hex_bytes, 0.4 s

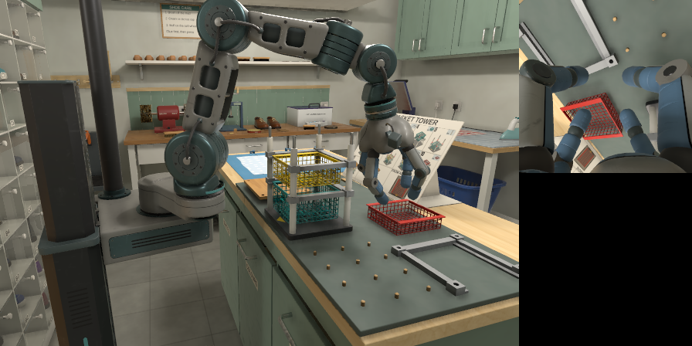R 283 223 684, 26 96 4, -57 12 81, 61, tips 0 -40 158, 40 0 157, 0 40 158, -40 0 157. Base. Camera 391, 0 26 96, 100 1 0

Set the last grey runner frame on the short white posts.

63374DAA06BF9405009F4800800800800800800800800800800800800800800800
